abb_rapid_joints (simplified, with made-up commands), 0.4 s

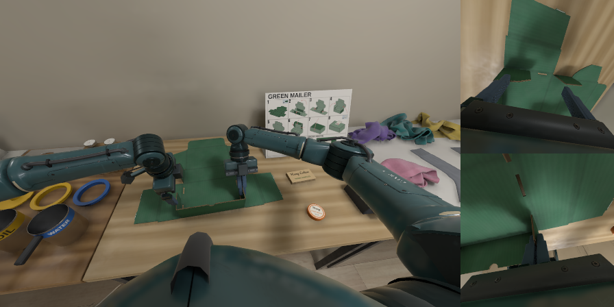R joints 67 24 -80 77 94 -103 -126, 413 -113 55, -49 0 -87, 0 -100 0, 2. L joints 81 38 -93 113 66 -81 -13, 446 118 100, 24 -1 -97, 97 0 24, 105. Torso joints 401. Base. Head -10 43. Camera 110 -15 534, 72 -13 -68, -18 -98 0
T_ROB_R: MoveAbsJ [67.2,24.1,-80.5,77.4,93.6,-103.3,-125.7], v10, fine, tool0;
T_ROB_R: g_MoveTo 2.3;
T_ROB_L: MoveAbsJ [80.6,37.9,-93.2,112.7,66.3,-81.1,-12.7], v10, fine, tool0;
T_ROB_L: g_MoveTo 105.2;
Set_torso [401.1];
Set_base [0.0,0.0,0.0];
Set_head [-10.1,43.0];

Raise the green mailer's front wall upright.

T_ROB_R: MoveAbsJ [67.1,23.8,-80.7,76.8,93.5,-103.4,-125.5], v10, fine, tool0;
T_ROB_R: g_MoveTo 34.3;
T_ROB_L: MoveAbsJ [80.1,37.9,-93.7,112.9,65.5,-80.7,-12.3], v20, fine, tool0;
T_ROB_L: g_MoveTo 107.3;
Set_torso [400.1];
Set_base [0.0,0.1,0.0];
Set_head [-9.9,42.9];
